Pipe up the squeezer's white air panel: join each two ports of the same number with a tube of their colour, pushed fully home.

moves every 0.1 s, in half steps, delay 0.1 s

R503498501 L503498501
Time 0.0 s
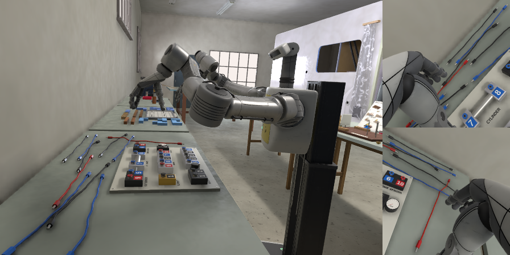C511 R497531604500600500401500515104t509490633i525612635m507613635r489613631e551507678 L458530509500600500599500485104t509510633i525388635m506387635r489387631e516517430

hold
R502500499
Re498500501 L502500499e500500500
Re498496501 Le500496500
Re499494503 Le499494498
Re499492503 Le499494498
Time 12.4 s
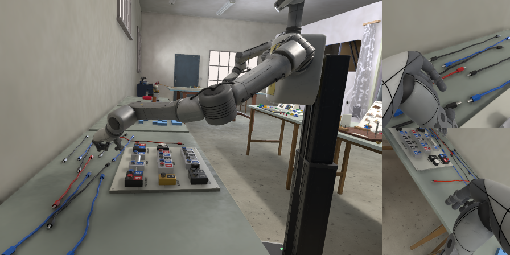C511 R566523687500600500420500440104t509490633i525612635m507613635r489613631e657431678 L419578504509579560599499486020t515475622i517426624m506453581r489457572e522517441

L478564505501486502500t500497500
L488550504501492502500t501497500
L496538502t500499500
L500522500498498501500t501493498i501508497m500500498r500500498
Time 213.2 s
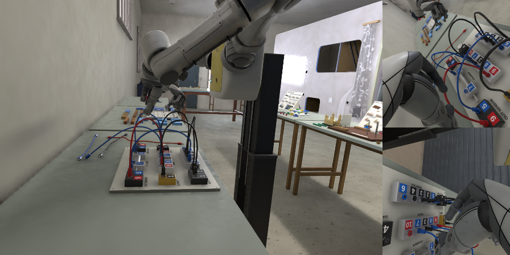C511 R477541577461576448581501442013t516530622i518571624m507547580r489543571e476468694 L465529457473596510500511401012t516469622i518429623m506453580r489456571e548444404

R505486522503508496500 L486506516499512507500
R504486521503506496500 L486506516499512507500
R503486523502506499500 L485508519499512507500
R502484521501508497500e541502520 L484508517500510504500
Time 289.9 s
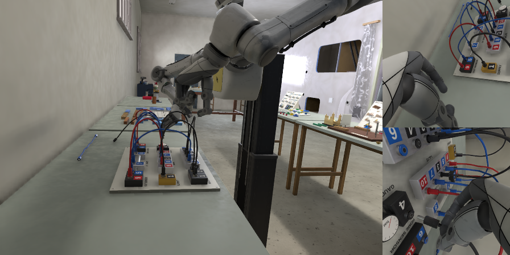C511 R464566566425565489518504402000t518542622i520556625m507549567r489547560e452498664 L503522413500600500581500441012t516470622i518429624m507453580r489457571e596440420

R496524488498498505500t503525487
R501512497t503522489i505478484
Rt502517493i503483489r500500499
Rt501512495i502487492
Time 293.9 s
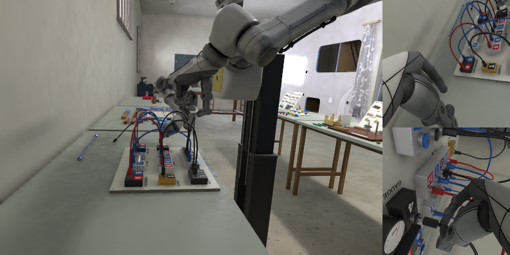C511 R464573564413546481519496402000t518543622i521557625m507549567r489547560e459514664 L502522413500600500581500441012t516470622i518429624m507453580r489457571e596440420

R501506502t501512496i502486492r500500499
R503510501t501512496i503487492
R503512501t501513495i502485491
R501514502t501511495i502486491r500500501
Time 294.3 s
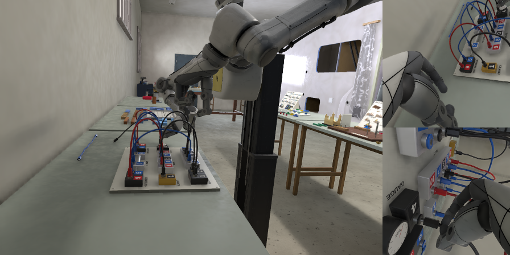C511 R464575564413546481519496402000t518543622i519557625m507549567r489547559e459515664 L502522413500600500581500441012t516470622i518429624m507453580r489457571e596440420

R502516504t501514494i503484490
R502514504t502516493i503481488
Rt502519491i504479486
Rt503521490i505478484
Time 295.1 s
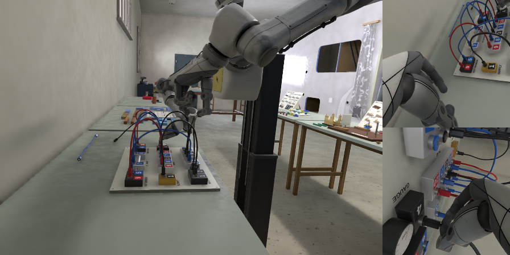C511 R464577564413546481519496402000t518543622i520556625m507549567r489547560e460516663 L502522413500600500581500441012t516470622i518429624m507453580r489457571e595440420

R502490504t503525488m500500501r500499500e494492496
R501490502t502518492i504482487m500500502r500498502
R501494502t500503498i501499495m500498507r500497506
Rt498490500i498512498m499498510r500499508
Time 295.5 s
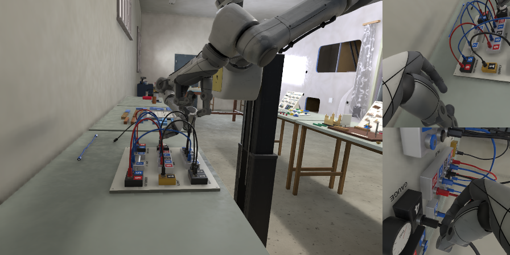C511 R463576564413546482519496402000t518542622i520556625m507549569r489546562e459515663 L502522413500600500581500441012t516470622i518429624m507453580r489457571e596440420

Rt498487501i498514499m499499505r500500507
Rt498486502i498513500m500500502r500499505
Rt499494501i499505501m500500502
Rt500499500
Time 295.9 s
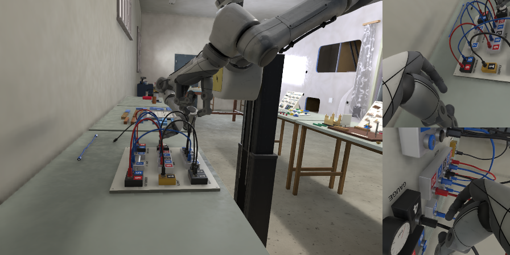C511 R464575564413546481519496402013t516530622i518572623m507547576r489544570e459515663 L503522413500600500581500441012t516470622i518429624m507453580r489457571e596440420

R502498504t500501500m500500504
R517488507502498499500i500499500e511502517
R534476514502494495500t500501500e524498535
R535462525504484485500e512454550
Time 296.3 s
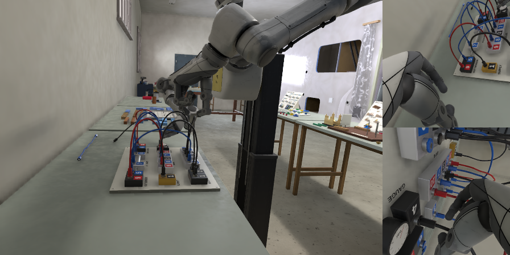C511 R466574565414547481520496402013t516530623i518571624m507547580r489543571e460515664 L502522413500600500581500441012t516470622i518429624m507453580r489457571e596440420

R527452536507474474500e478388549
R506450539512464462500e466332544
R488452538519456454500e480304544
R474456538524454454500e504320538
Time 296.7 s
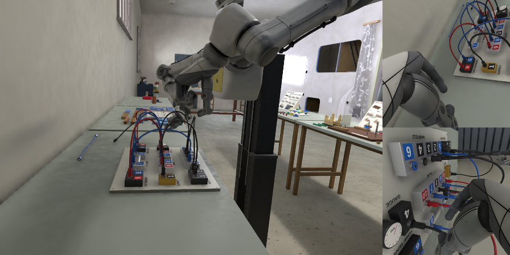C511 R471565571432565468540497408012t516531622i518571624m507547580r489543571e458495674 L503522413500600500581500441012t516470622i518429624m507453580r489457571e596440420

R467460537529456456500e523368537
R458464537535456458500e522420520
R453464535536454460500e495444491
R446470534540454464500e463450458
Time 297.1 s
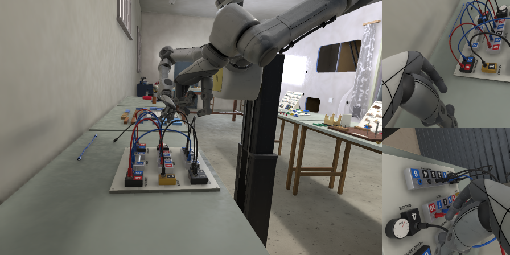C511 R465558579467589468567499426012t516531622i518571624m507547580r489543571e461466682 L503522413500600500581500441012t516470622i518429624m507453580r489457571e596440420

R442470527542452468500
R439476526543450474500
R437480527541446479500
R434486529538442487500
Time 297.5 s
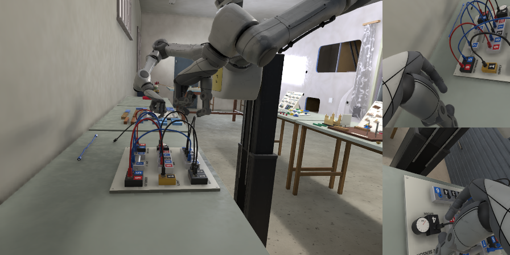C511 R454553586496599489589499455012t516531622i518571624m507547580r489543571e451457670 L502522413500600500581500441012t516470622i518429624m507453580r489457571e595440420

R429494532537440493500
R421504533529436499500
R412512533517432503500
R405524534505432502500
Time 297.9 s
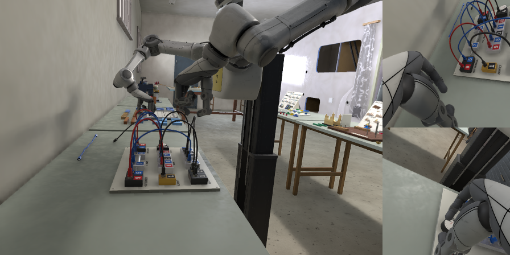C511 R438553593501600510600499500012t516531622i518571624m507547580r489543571e440454649 L502522413500600500581500441012t516470622i518429624m507453580r489457571e596440420

R401534534496432500500e479522441
R400542533487432497500
R401544530487430496500
R409546528491432496500
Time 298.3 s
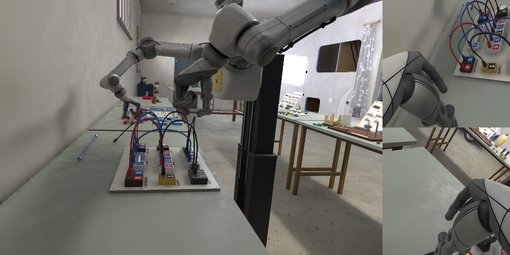C511 R417561600499600503588499548012t516531622i518571624m507547580r489543571e435459638 L502522413500600500581500441012t516470622i518429624m507453580r489457571e596440421

R418550524494438496500
R431556515496444500500
R449562510499450503500
R467562506500464504500
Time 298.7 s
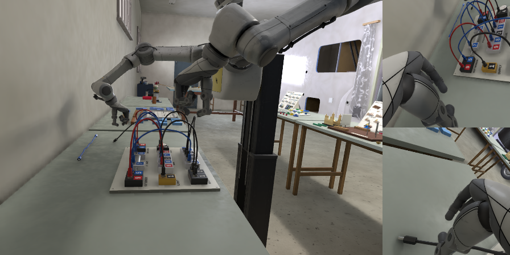C511 R401573604503600498559499581012t516531622i518571624m507547580r489543571e433469629 L502522413500600500581500441012t516470622i518429624m507453580r489457571e596440421

R483558502500478504500
R496546500499488503500
R502534499501494502500
R502520499
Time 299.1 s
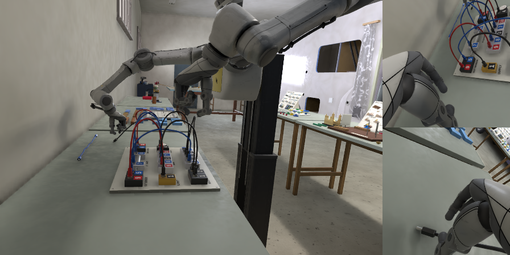C511 R398584604503600499546500589012t516531622i518571624m507547580r489543571e433477623 L502522413500600500581500441012t516470622i518429624m507453580r489457571e596440421

hold
hold
hold
R504506498501504497500
R504514496504506496500
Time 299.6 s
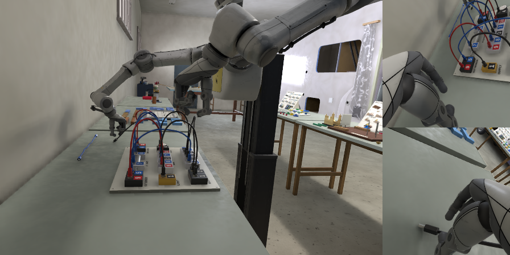C511 R398586604502600500545500589012t516531622i518571624m507547580r489543571e433479622 L502522413500600500581500441012t516470622i518429624m507453580r489457571e596440421

R506518495503506496500
R508518494501504497500t500502500i500498500
R507514496t500503499i500497499
R506510499500502500500t501510497i502490496m500500498r500500498
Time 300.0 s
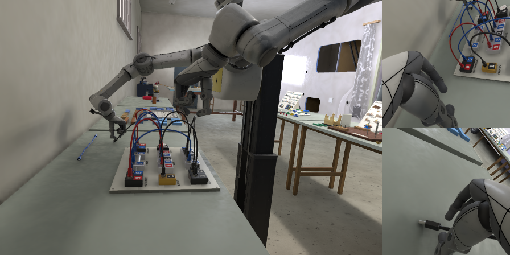C511 R399590602505600501549496587012t516531622i518571624m507547580r489543571e433484619 L502522413500600500581500441012t516470622i518429624m507453580r489457571e596440421

Rt500502500i500498500m500501500r500500501
Rt500506498i501494498m500500499r500500499
Rt499498501i499502502m500500501r500500501
Rt500502501i500498501
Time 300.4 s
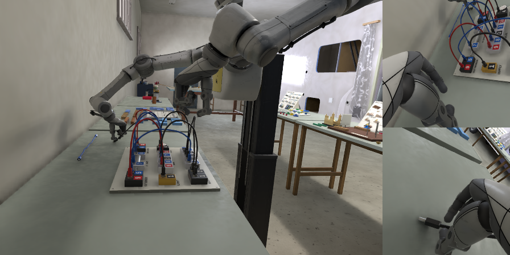C511 R399591602505600501550496587004t517537621i519566622m507547579r489543571e433486618 L502522413500600500581500441012t516470622i518429624m507453580r489457571e596440421

Rt500502502i500498502
Ri500496501
Rt501505500i501495500
Rt501505500i501494500
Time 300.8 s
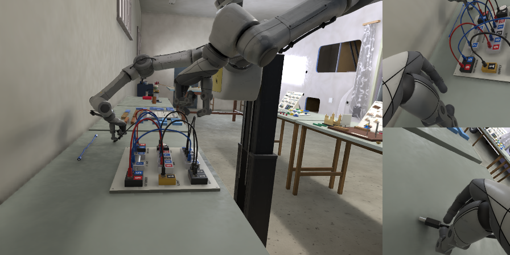C511 R399591602505600501550496587000t518539623i519563624m507547580r489543571e433486618 L502522413500600500581500441012t516470622i518429624m507453580r489457571e596440421

Rt501505500i501494500
Rt501506500i501494499
Rt501504499i501493498
Rt502512495i502488494m500500499r500500499
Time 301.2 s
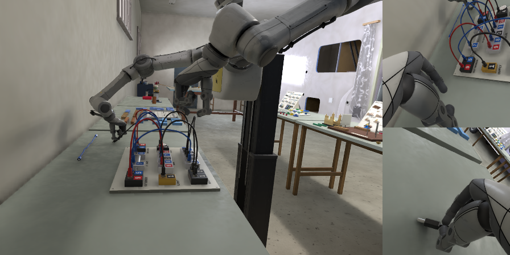C511 R399591602505600501550496587000t518542624i519560626m507547580r489543571e433486618 L502522413500600500581500441012t516470622i518429624m507453580r489457571e596440421

Rt503521490i504479487m500500497r500500497
Rt504528484i506473480m500500496
Rt504528485r500500497
Rt504528485i506475482m500500497r500500497
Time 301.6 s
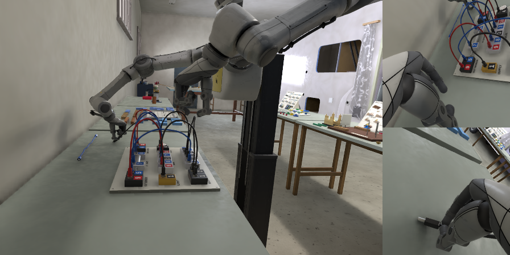C511 R399591602505600501550496587000t518543623i519557625m507547577r489543569e433486618 L502522413500600500581500441012t516470622i518429624m507453580r489457571e596440421

Rt504528485m500500497r500500497
Rt504528485m500500497r500501497
Rt504528485m500500497r500501497
R504496503t504528485m500500497r500501497
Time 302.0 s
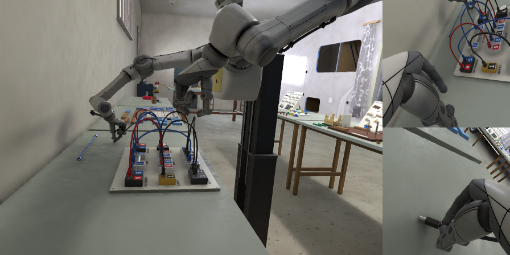C511 R399591602505600501550496587000t518543623i519557625m507547573r489544565e433486618 L502522413500600500581500441012t516470622i518429624m507453580r489457571e596440421

R508480503500504500500t504528485m500500497r500501497
R517462503500510500500t504528485m500501497
R540456500499524498500t504528485r500501498e497464526
R566460498497536499500t504528485m500501498r500502499e501460542
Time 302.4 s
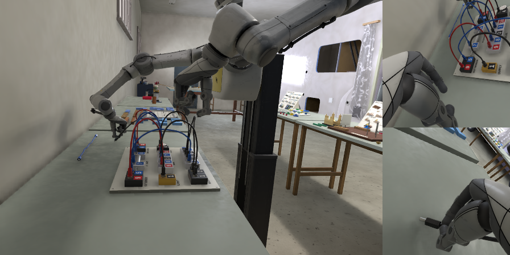C511 R401587602505600501553496585000t518543623i519557625m507547569r489545561e433482621 L502522413500600500581500441012t516470622i518429624m507453580r489457571e596440421

R589468495497546499500t504528485
R604476492496554497500t504528485
R614484491496556496500t504528485
R616488491494556496500t504528485
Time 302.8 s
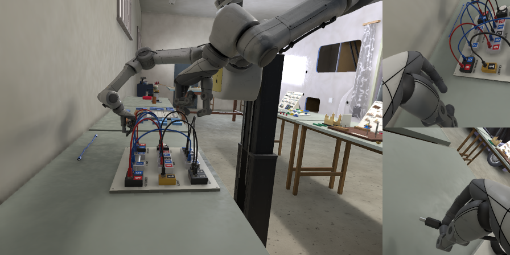C511 R418580600505600498577498564000t518543623i519557625m507548568r489547560e434474632 L502522413500600500581500441012t516470622i518429624m507453580r489457571e596440421

R615486489492556497500t504528485
R616484486489556496500t504528485e529490579
R614480483485552496500t504528485
R613476479480550497500t504528485
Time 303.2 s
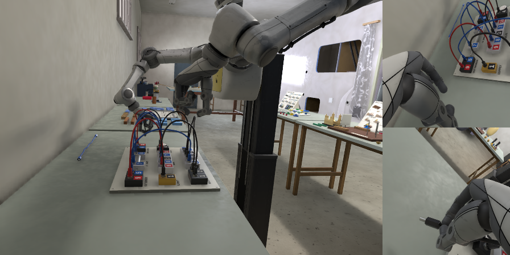C511 R442578597503600491596500528000t518543623i519557625m507548567r489547560e439472649 L502522413500600500581500441012t516470622i518429624m507453580r489457571e596440420

R611472475475546499500t504528485
R605462472471542501500t504528485
R602454466466536504500t504528485
R597452462461530506500t504528485
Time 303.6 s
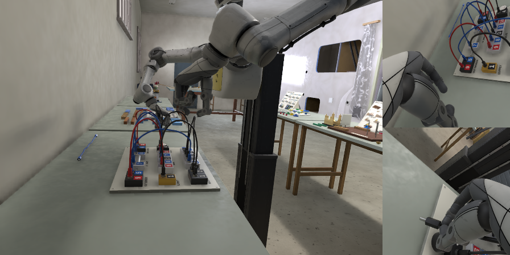C511 R465571590497597475600502494000t518543623i519557625m507548567r489547560e448470667 L502522413500600500581500441012t516470622i518429624m507453580r489457571e596439420

R592452451456526511500t504528485e550510560
R585458442455520514500t504528485e535522538
R576468428454512514500t504528485e511540508
R565480416454504514500t504528485e487560479
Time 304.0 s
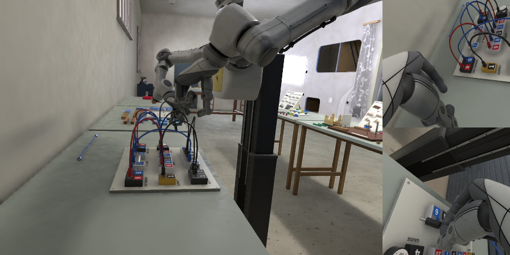C511 R484561579482585451596506474000t518543623i519557625m507548567r489547560e458471679 L503522413500600500581500441012t516470622i518429624m507453580r489457571e596440420

R549496410460496514500t504528485e473578460
R535510410464490514500t504528485e475594450
R527524419470488511500t504528485e493606459
R522532433475490508500t504528485e514612475
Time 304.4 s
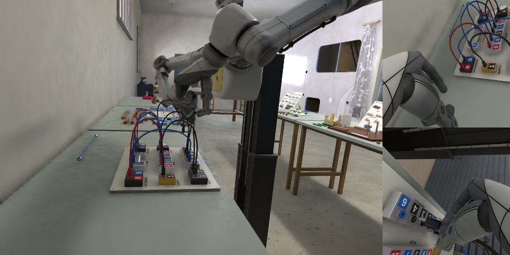C511 R494559559475565428596508473000t518543623i519557625m507548567r489547560e453485670 L502522413500600500581500441012t516470622i518429624m507453580r489457571e596440420

R518538451480492505500t504528485e532606493
R512542470487494505500t504528485e541592502
R506538486t504528485
R504530494496500502500t504528485
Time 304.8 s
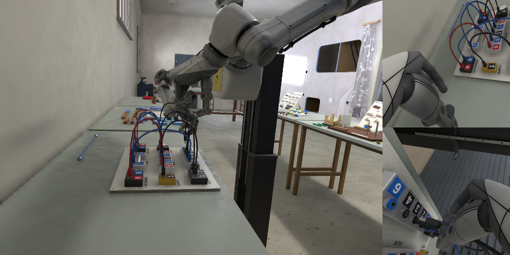C511 R497566547477553418597508479000t518543623i519557625m507548567r489547560e457506667 L502522413500600500581500441012t516470622i518429624m507453580r489457571e596440420

R501516497t504528485
R503506501t504528485
Rt504528485
Rt504528485
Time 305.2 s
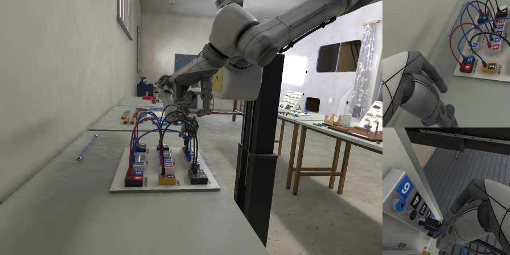C511 R497570546477552418597509478000t518543623i519557625m507548567r489547560e461512668 L502522413500600500581500441012t516470622i518429624m507453580r489457571e596440420

Rt504528485
Rt504528485
Rt504528485
Rt504528485
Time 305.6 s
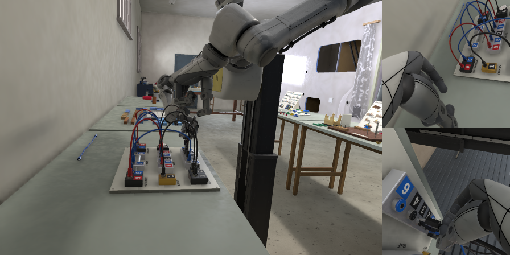C511 R497570546477552418597509478000t518543623i519557625m507548567r489547560e461512668 L502522413500600500581500441012t516470622i518429624m507453580r489457571e596440420

Rt504528485
R503502501507500501500t504528485
R503506501514500502500t504528485
R498508501512500501500t504528485
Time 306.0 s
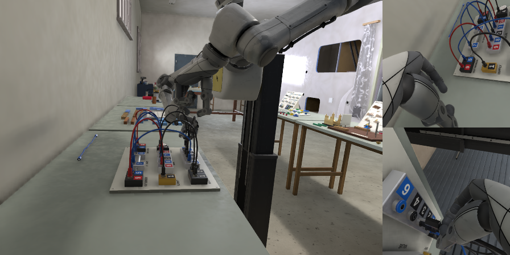C511 R497571546477553419597510478000t518543623i519557625m507548567r489547560e457509665 L503522413500600500581500441012t516470622i518429624m507453580r489457571e596440420

R498506501t504528485
R502504504502498499500t504528485
R505504506t504528485
R504506504t504528485
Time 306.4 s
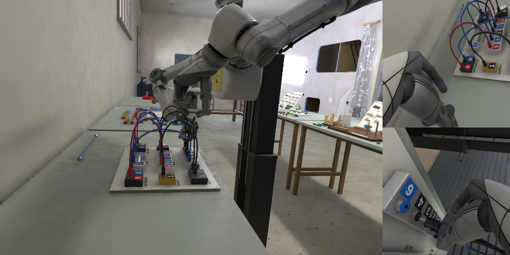C511 R497573546477558422597511479000t518543623i519557625m507548567r489547560e450503658 L502522413500600500581500441012t516470622i518429624m507453580r489457571e596440420

R501506502t504528485
R500504500t504528485
Rt504528485
Rt504528485
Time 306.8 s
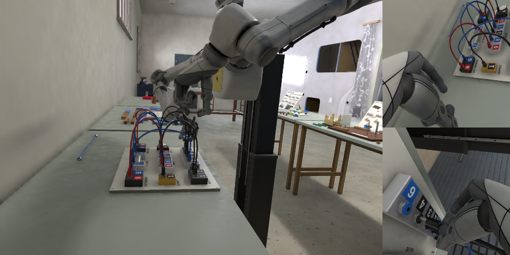C511 R497573546477558421597511480000t518543623i519557625m507548567r489547560e451505659 L502522413500600500581500441012t516470622i518429624m507453580r489457571e596440420

Rt504528485
Rt504528485
R501494502t504528485
R501488502t504528485
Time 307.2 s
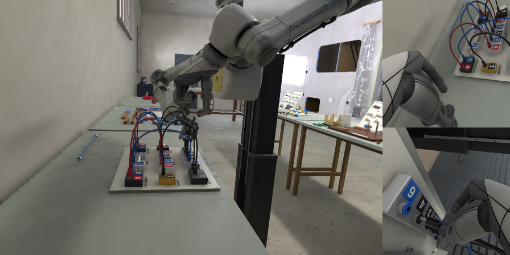C511 R497573546477558422597511480000t518543623i519557625m507548567r489547560e451505659 L502522413500600500581500441012t516470622i518429624m507453580r489457571e596440420

R501488502t503526486i505477483
Rt503521490i504482488m500501500
R503496501t503521490i504481488
Rt503522489i504481487
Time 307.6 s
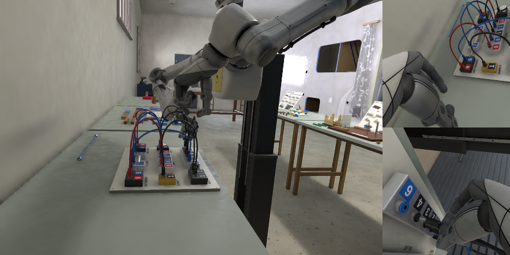C511 R497572546477558422597511480000t518543623i519557625m507548567r489547560e449502658 L502522413500600500581500441012t516470622i518429624m507453580r489457571e596440420

Rt503522489i504480487
Rt503523489
Rt503523488i505479486
Rt503523488
